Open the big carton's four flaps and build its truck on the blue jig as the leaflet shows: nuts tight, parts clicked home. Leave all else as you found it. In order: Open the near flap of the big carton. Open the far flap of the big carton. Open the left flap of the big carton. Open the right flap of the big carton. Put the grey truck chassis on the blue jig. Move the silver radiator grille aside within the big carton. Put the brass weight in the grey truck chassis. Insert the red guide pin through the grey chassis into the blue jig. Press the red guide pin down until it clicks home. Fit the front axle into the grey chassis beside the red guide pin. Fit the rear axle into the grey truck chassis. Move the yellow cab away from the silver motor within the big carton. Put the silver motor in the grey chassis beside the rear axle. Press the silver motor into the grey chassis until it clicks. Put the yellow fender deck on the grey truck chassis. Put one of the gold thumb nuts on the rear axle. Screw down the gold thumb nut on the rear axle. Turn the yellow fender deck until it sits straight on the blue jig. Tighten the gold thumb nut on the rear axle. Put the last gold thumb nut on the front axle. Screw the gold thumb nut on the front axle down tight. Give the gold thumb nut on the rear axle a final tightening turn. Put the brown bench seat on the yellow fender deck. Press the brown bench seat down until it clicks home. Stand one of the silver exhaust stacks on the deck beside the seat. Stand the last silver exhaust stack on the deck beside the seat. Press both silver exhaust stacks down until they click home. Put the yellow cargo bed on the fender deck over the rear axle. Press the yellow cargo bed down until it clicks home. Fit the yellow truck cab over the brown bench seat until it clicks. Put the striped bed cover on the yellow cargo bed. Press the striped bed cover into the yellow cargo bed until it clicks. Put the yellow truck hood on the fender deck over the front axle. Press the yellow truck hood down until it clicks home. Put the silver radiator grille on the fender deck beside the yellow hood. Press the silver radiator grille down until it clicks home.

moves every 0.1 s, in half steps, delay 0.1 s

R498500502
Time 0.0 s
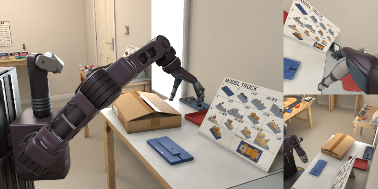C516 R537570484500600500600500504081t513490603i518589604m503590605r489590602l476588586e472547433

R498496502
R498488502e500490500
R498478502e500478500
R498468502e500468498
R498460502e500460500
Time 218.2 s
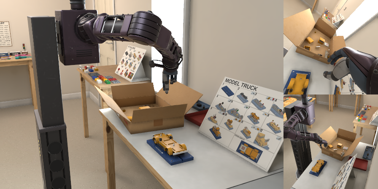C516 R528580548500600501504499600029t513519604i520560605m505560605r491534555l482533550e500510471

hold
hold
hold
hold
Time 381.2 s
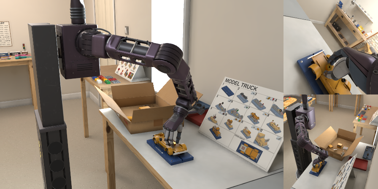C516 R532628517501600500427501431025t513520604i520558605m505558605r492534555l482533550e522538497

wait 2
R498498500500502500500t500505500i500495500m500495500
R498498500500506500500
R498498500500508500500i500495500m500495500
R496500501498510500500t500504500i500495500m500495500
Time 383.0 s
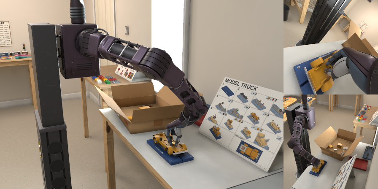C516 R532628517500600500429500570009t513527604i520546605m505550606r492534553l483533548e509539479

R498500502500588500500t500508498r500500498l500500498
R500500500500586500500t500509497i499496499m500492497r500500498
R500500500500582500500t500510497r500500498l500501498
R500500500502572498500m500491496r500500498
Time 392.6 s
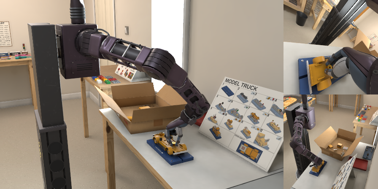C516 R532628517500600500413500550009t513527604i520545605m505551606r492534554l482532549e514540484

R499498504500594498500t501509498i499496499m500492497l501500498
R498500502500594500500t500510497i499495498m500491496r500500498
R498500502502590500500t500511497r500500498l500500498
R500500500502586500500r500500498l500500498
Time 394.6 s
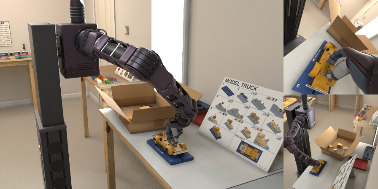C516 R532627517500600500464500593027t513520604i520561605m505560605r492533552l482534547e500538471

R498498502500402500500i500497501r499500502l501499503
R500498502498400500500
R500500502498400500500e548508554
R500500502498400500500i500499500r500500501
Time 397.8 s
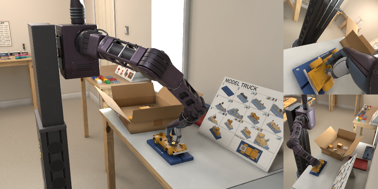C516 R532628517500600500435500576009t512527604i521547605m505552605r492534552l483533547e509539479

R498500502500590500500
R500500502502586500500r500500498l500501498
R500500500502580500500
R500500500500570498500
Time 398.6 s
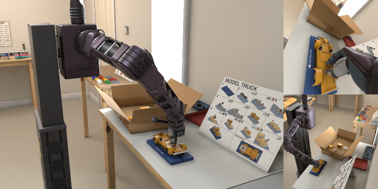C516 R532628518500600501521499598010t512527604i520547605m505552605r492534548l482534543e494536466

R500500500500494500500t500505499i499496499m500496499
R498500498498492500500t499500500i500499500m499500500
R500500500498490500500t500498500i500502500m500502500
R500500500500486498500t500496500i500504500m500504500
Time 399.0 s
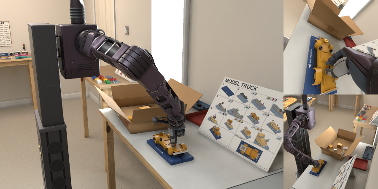C516 R532628517500600500519500598011t512527605i520549606m505553606r492534548l482535543e494536466

R498498500500470498500t500492500i499510499m500507499r500500502l500500501
R498498500498450500500t500494500i500510499r500499503l500499503
R499496504498430500500t500497500m500502500l501498504
R501494504500420500500i500502500m500499500r500500505l501499504e542510533
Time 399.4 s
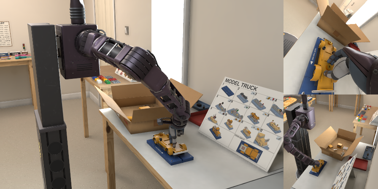C516 R532628517500600500492500600026t512520605i520558605m505560605r492534550l482534545e496537468

R500496502500412500500r500500504l500500503
R500498502498408500500i500498500l500500503
R498500502498406500500r500500502e551510550
R500498502498402500500
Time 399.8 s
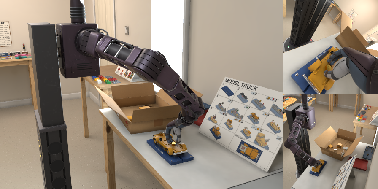C516 R532627517501600501435500576025t512521605i520559605m505558605r492533554l482533549e505539475

R500498500498400500500r500500501l500500501
R498500500498402500500e539506548
R500500500498404498500
R500500502498406498500e535490547
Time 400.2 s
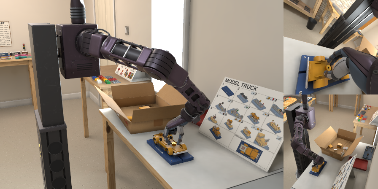C516 R532627517500600501401500515025t512521605i520558605m505558605r492533555l482533550e514541485

R500500502498408500500e533482547
R500502502498412500500
R498504502498420500500
R498504502500430500500e512496520
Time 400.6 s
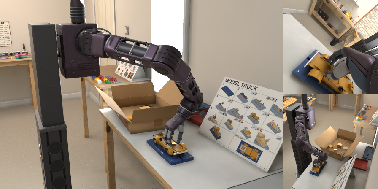C516 R532628517500600500412500452025t512521605i520558605m505558605r492533555l482533550e521539494

R498502502500456498500
hold
R498498500500498500500
hold
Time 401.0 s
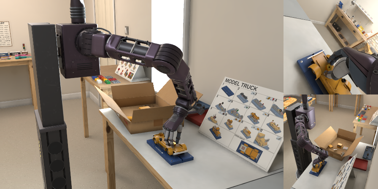C516 R532628517501600500428501431025t512521605i520558605m505558605r492533555l482533550e522538497

hold
R498500502500504500500t500505500i500496500m500495500
R498500500500506500500
R496500501500508500500t500505500i500496500m500495500
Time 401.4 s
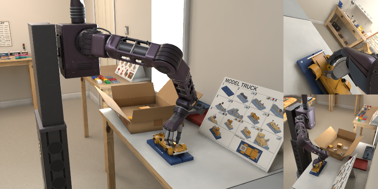C516 R532628517500600501426500432021t512522605i520556605m505556605r492533555l482533550e522538497

R496498501500512500500t500505500i500496500m500495500
R498498500500534500500t500502500i500496500m500495500
R498500500498560500500t500499500i500496500m500495500
R496500501500582500500i500495500m500500499e488506480
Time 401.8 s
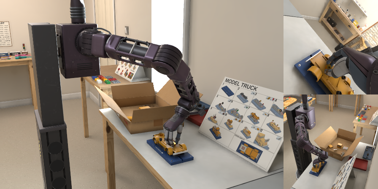C516 R532628517500600500416500447014t512525605i520552605m505552606r492533555l482533550e521539496

R496500503500598500500i500495500m500500499
R498500500500604498500i500495500
R498500500500606500500t501506499i499499499m500497499
R498498502502600500500t501510498i499498499m500494499r500500499l500500499e465500451
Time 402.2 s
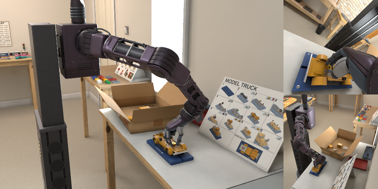C516 R532628517500600499401500513013t512524605i521547606m505552605r492533555l482533550e518540490

R498498502502586500500t501513496i498497498m499492497r500500497l501500498
R498498502500552500500i499495498
R498500502500520500500t501512497i499494498m499491497l501500498
Rr500500498l500500498
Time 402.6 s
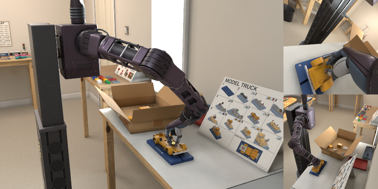C516 R532628517500600500420500559009t513527604i520547605m505551606r492533553l483533548e511540481

R500498502m500492497r500500498
Rt500512496i499496498r500500498l500500498
Rt501523491i498490496m500487494r500500498
R498500502500504500500t504536480i496483492m499480489r500501498l500501498
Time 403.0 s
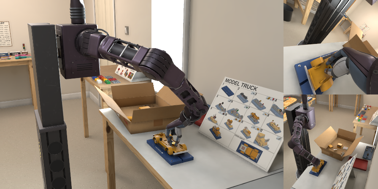C516 R532628517500600500420500560009t513527605i520547605m505551606r492533551l482533546e511540481

R498500502500514500500t505541473i495479489m498476485
R498500502500530500500t505541473i495482490
R497500505500544500500t504540473i495485492m498474483r499501499l500501499
R497500505500554500500i496486492m498473483e475490474
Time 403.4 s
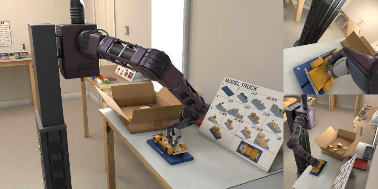C516 R532628517500600500430500571004t514530604i520542603m505551606r492534549l482534544e509540479

R499500504500560498500r499501499l500501499
R499500504500562498500
R500502502500562500500
R500502502500562500500t503539474r500501499l500500499
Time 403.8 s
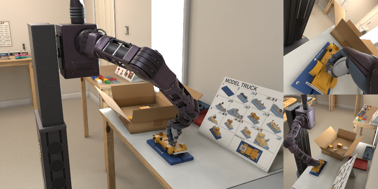C516 R531628517501600500466500594003t514530604i519542603m504551606r491535548l482535544e503538473

R500500502500560500500
R502502502500556500500
R502502502500542500500m499472481
R502500500500520500500
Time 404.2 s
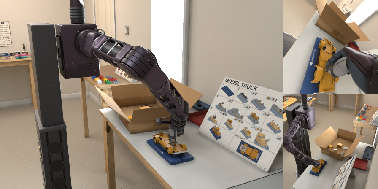C516 R531628518500600500506500600003t514531603i519542603m504551606r491536547l481535543e497536468

hold
hold
R500500500500496500500t501531484i498490495m500478487
R500500498500494500500t500512496i499496499m500492497
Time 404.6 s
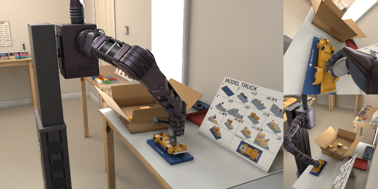C516 R531628518500600501511499599003t514531603i519542603m504551606r491536547l481535543e496536467

R500500498498492500500t500499500i500501500m500501500
R500500500498492500500t500497500i499503500m500503500
R500500500500492498500t500495499i499504499m500504499
R500500500500488498500t499490500i500512500m501508499r500498502l500499503
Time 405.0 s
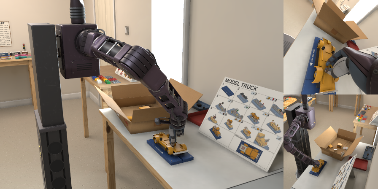C516 R531628517500600500506500600009t514528604i520545604m504554607r491536547l481535543e496536467

R502498502500470500500i501515501m501507499r500498505
R503496504498450500500t499495501i500515501m501503499r500500504l501498505
R501494504498428500500i500508501m501499500r500500503l500500503
R498494502498412500500i499502501r500500502l500500502
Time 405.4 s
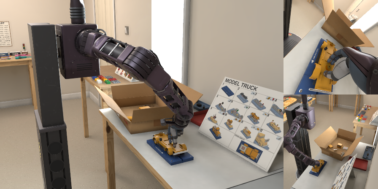C516 R532628517501600500480500598028t513520604i520560605m505560605r491535551l482533547e499537469

R500496502500400500500i500497500m500498500l500500501
R500498502500394500500i500496500r500500502l500500501e556512555
R500500500498394500500
R500498500498390500500r500500502l501500501
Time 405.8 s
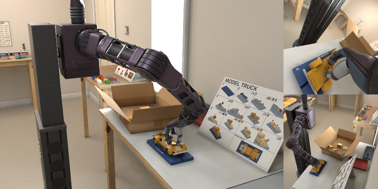C516 R532627517501600501421500561026t513520604i520559605m505558605r491534553l481533548e508540478

R500498500498392500500e544502555
R500498502498394500500
R500500502498396498500l500500501e540486554
R498502502498400498500r500500501
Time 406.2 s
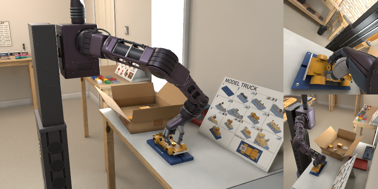C516 R532627517500600501401500489025t513520604i520558605m505558605r491534555l482533549e517540489

R500502502498408500500
R500504502498422500500l500499500e515494526
R498502500498452500500
R498500500500480500500
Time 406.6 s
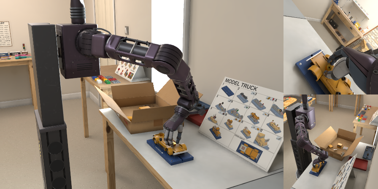C516 R532628517500600500425500434025t513520604i520558605m505558605r491534556l482533550e522538496

hold
hold
hold
R498500502500504498500t500504500i500496500m500495500
R496500503500506498500
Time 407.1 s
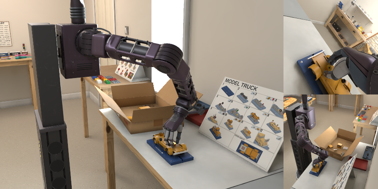C516 R532628517500600500428500431025t513520604i520558605m505558605r492534556l482532550e522538497

R496498501500508500500t500504500i500495500m500495500
R498498500500512500500t500504500i500495500m500495500
R498500500500534500500t500504500i500495500m500495500
R496500501500560500500t500504500i500495500m500495500
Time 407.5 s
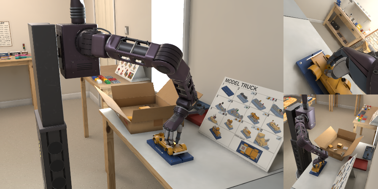C516 R532628517501600500424501436016t513524604i520553605m505553605r492534556l482532550e522538496

R496500501500584500500t500499500i500495500m500500499
R496500501500598500500i500495500m500500499e483502471
R498500500500604500500t501504499i500499500m500497499
R498498502500604500500t501510498i499499499m500495499r500500499
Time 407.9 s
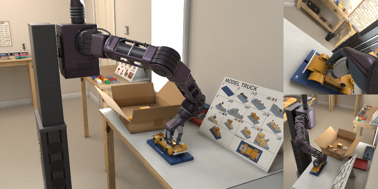C516 R532628517500600500401500485013t512524605i520547606m505551605r492534556l482532550e519539492

R496498503502598500500t501513497i499497498m500492498r500500497l501501498
R498500502502586500500t501509497m500493497
R498500502502554500500t501508498
Rr500500498l501500498
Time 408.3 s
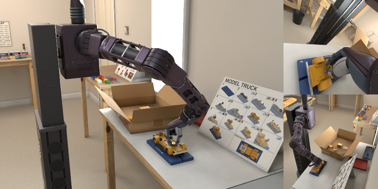C516 R532628517500600500415500552009t512527604i520547605m505551606r492534553l482533548e512540482

R500498502500502500500i499498499r500500498
R500498502r500500498l500500498
hold
R498500502500502500500t502510497i499497499m499492497r500500498l500500498
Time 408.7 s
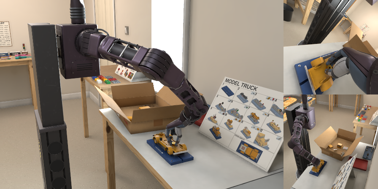C516 R532628517500600500420500560010t512527604i520547605m506551606r492534551l483533546e511540481

R498500502500524500500t502511497r500500498e492492491
R498500502500550500500t502512496i499496499m499491496l500501498
R498500502500572500500t502510497i500497499m500492497r500501498
R498500502500582500500t502508497i500498499m500493497
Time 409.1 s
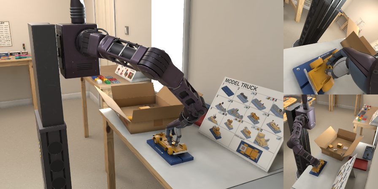C516 R531628517500600500431500572009t512527604i519547605m505551606r492534549l482533544e509539479

R500500502500584498500t502509498l500501499
R500500500500586498500t503511497m499492496r500501499
R500498500502582500500t504512497m499490496
R500498500502574500500i499498499
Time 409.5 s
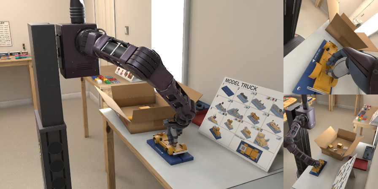C516 R531628517500600499484501599010t510527604i520546604m506552606r492535548l482535543e500537470

R500498502500548500500t506510498i499498500
R500498502500522498500t504510497m499489495
hold
R502500500m499487494
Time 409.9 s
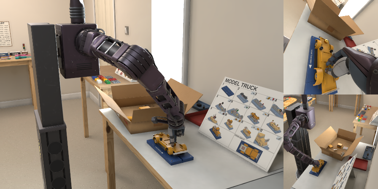C516 R531628518500600500520500598008t513529604i519545604m506553607r492536547l482535543e494535466

R502500500500498500500t502509497
Rm499488494
hold
Rt501505498m500493497
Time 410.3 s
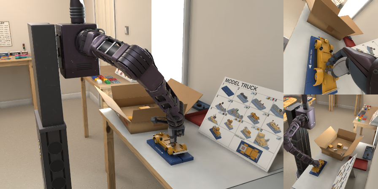C516 R531628518500600501521499598007t513529604i519545605m505552606r492536547l482535543e494535466

R502500500498494500500t500501500m501499500
R502500500498492500500t500498500i500502500m501502500
R502500500500492498500t500496500i500504500m500503500
R502498500500484498500t500493500i501509500m499505499r500500501l500499501
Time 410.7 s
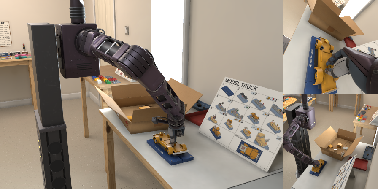C516 R531628517500600500518500598010t513528604i520546605m506555607r492536547l482535543e495536466

R500496502500462500500t500495500i500511500r500499504
R501496504498440500500i500511500m500501498r500499503l500498504
R500498502498422500500i500506500m500499499r500499506
R500498502500410500500i500501501l501498503
